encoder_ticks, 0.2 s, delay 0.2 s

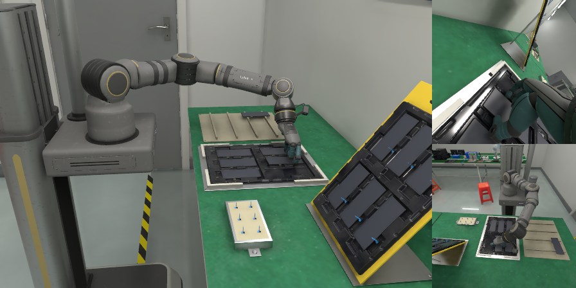R joints -42 91 -81 67 51 69 75, 581 -56 2, 0 0 -100, -1 -100 0, 26, tips 13 13 91, 14 67 92, 5 38 53. Torso joints 525. Base. Camera 242 -985 497, 11 90 -42, 99 -11 1
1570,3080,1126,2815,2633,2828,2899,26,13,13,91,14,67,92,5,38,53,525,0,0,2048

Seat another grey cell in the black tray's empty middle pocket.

1571,3080,1126,2814,2633,2827,2899,12,13,16,91,14,63,91,5,37,54,525,0,0,2048
